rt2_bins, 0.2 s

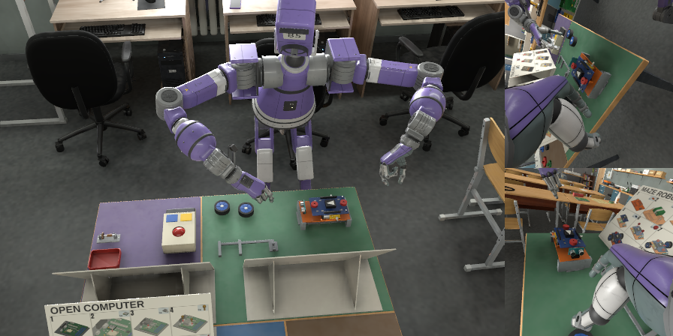R 469 -161 102, -23 28 -93, 62 78 8, 47, tips 15 4 124, 15 89 125, 6 43 74, -10 40 66. L 490 299 152, 48 12 -87, 5 99 16, 17, tips 15 -24 124, 15 -69 125, 7 -43 74, -10 -40 66. Base. Camera 1602 -276 1363, -71 5 -70, 8 100 -1

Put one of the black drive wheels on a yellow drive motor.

0 132 95 115 142 152 111 130 128 128 128 128 128 128 128 128 128 128 128 128 128 128 128 128 128 128 209 128 128 128 128 128 128 128 128 128 128 128 128 128 128 128
